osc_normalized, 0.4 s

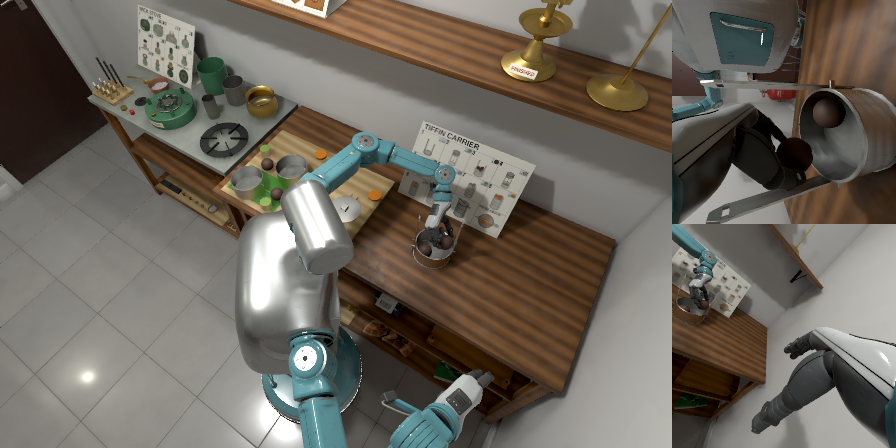R 381 -360 417, 23 13 -97, 84 48 26, 96, tips 15 -12 123, 21 106 124, 4 106 125. L 537 175 119, 39 -51 -76, 80 61 0, 32, tips 15 -12 124, 15 -75 125, 6 -44 72. Base. Camera 155 -505 1296, 2 56 -83, 99 -10 -5

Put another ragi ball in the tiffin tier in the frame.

[0.000, 0.000, 0.000, 0.000, 0.000, 0.000, -1.00, 0.000, 0.000, 0.000, 0.000, 0.000, 0.000, 0.000, 0.000, 0.000, -0.012, 0.003, -0.254, 0.000, 0.000, 0.000, 0.66, 0.000, 0.000, 0.000, 0.000, 0.000, 0.000, 0.000, 0.000, 0.000, 0.000, 0.000, 0.000]
